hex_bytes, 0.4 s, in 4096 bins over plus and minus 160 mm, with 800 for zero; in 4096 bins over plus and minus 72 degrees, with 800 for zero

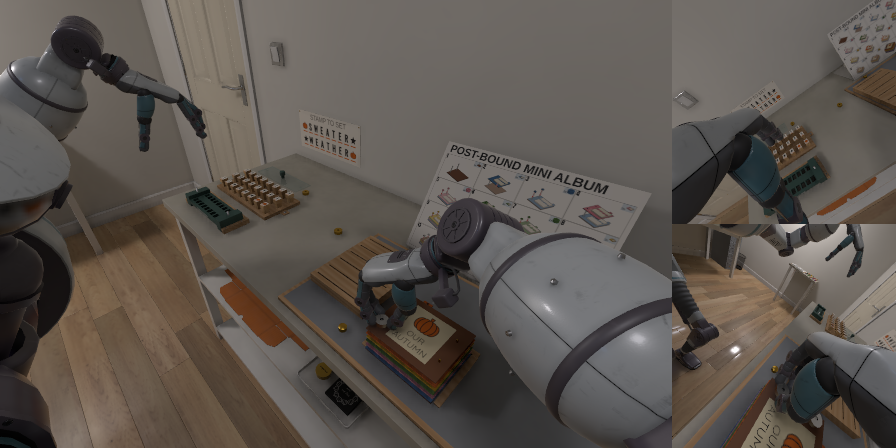R 74 480 411, -2 100 0, -80 -1 60, 13, tips 20 41 153, 34 76 154, 8 74 154. L -423 270 823, 0 100 0, -76 0 -65, 119, tips 21 14 152, 30 -130 154, 6 -130 154. Base. Camera 1353, -2 55 83, 100 3 0

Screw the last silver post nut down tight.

81980A7F77FF7ECB3EFEB800800800800800800800800800800800800800800800000800800800800800800800800800800800800
